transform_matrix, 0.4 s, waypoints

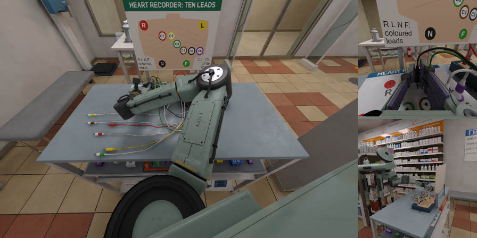R 834 -86 960, 81 -57 -13, -58 -82 2, 11. Base. Camera 227 -27 1345, 60 -23 -76, -36 -93 0
matrix: 0.118 -0.576 0.809 0.834 -0.061 -0.817 -0.573 -0.086 0.991 0.019 -0.132 0.960; gripper: 0.011
base: 0.000 0.000 0.000

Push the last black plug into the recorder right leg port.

matrix: 0.139 -0.576 0.806 0.834 -0.077 -0.818 -0.571 -0.086 0.987 0.017 -0.158 0.959; gripper: 0.021
